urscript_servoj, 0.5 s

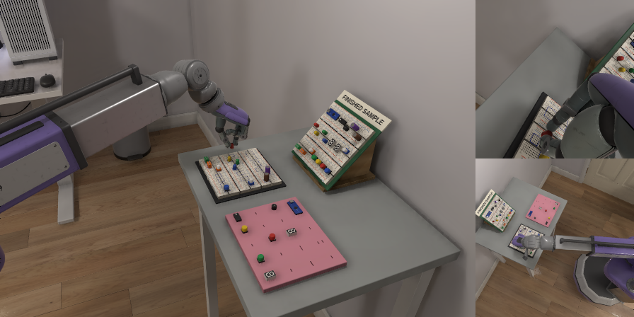R joints -41 97 175 -15 -67 26, 634 468 857, -5 -3 -100, 96 29 -6, 0, tips 15 37 122, 16 58 121, 7 34 79, -9 30 72, -17 31 64. Torso joints 480. Camera 597 -387 1379, 5 83 -56, 100 -7 -1
servoj([-0.7129, 1.6997, 0.175, -0.2561, -1.1644, 0.4510])
rq_move(255)
set_thumb([0.015, 0.037, 0.122])
set_index([0.016, 0.058, 0.121])
set_middle([0.007, 0.034, 0.079])
set_ring([-0.009, 0.030, 0.072])
set_little([-0.017, 0.031, 0.064])
set_torso([0.480])

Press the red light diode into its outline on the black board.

servoj([-0.7130, 1.6763, 0.173, -0.2571, -1.1399, 0.4574])
set_thumb([0.016, 0.042, 0.120])
set_index([0.017, 0.055, 0.120])
set_middle([0.007, 0.033, 0.079])
set_ring([-0.008, 0.029, 0.070])
set_little([-0.016, 0.032, 0.065])
